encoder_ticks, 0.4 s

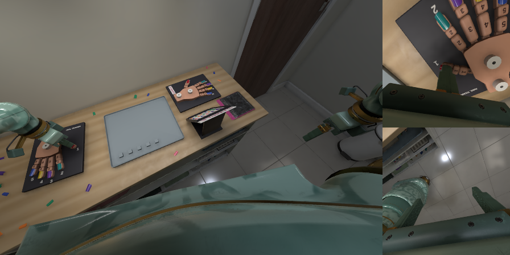R joints -46 56 57 123 115 -123 46, 236 -523 132, 0 0 -100, 0 -100 0, 110. L joints 82 71 -100 92 106 -78 11, 441 453 42, 0 1 -100, 56 83 0, 0. Torso joints 330. Base. Camera 133 -14 549, 48 -10 -87, -21 -98 0
1519,2682,2692,3452,3357,651,2573,110,2981,2852,911,3094,3249,1157,2174,0,330,0,0,2048

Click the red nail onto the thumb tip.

1519,2686,2692,3453,3358,652,2577,110,2965,2843,910,3078,3240,1177,2162,0,330,0,0,2048
